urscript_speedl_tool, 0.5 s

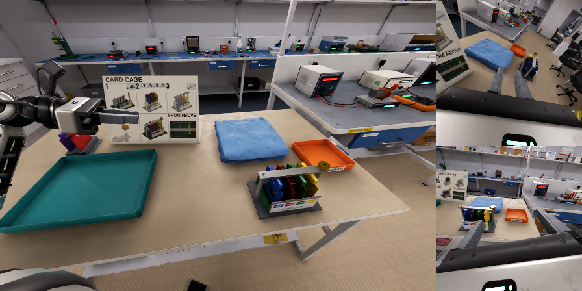R 417 211 40, -15 7 99, 94 -31 17, 110. L -214 182 327, 90 27 35, 39 -14 -91, 24. Base. Head 16 40. Camera 443, 0 64 76, 100 0 0

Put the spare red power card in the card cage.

speedl(in_tool([0.000, 0.000, 0.000, 0.00, 0.00, 0.00]), a=5) # right
rq_move(0) # right
speedl(in_tool([-0.053, -0.165, -0.123, 0.61, -0.18, -0.32]), a=5) # left
rq_move(199) # left
set_base([0.000, 0.000, 0.000])
set_head([0.00, 0.00])
